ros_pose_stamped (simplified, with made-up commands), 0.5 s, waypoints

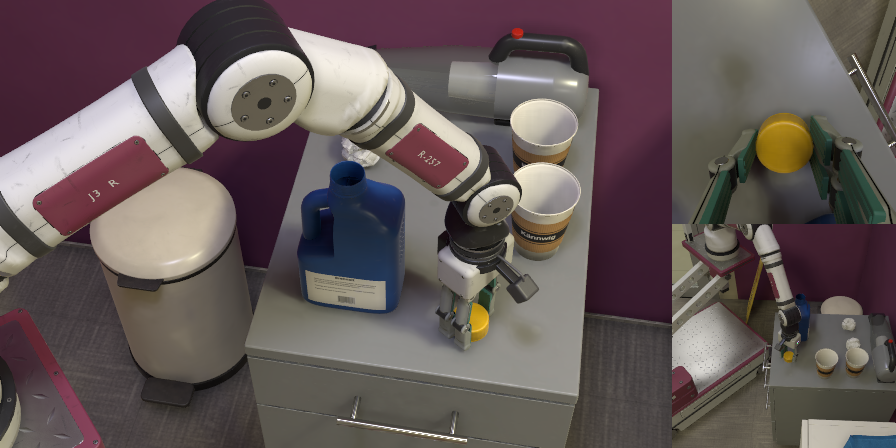R 220 -600 22, -1 0 -100, -18 98 0, 46. Camera -355 -77 1125, 56 -33 -76, -55 -83 -5
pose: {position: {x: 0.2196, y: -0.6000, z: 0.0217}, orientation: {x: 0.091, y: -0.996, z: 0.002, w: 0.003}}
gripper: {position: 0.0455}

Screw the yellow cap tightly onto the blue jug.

pose: {position: {x: 0.2485, y: -0.5840, z: 0.1908}, orientation: {x: 0.144, y: -0.990, z: 0.003, w: 0.002}}
gripper: {position: 0.0360}
